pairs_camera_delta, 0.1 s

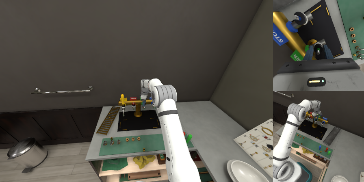R 76 125 896, 0 85 53, -32 50 -80, 36. Base. Camera 806, 0 -85 -53

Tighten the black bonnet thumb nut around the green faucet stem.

position x=+0 y=+0 z=+0 rotation rx=+0.0 ry=-23.8 rz=-14.8 | base forward=+0 left=+0 turn_left=+0.0
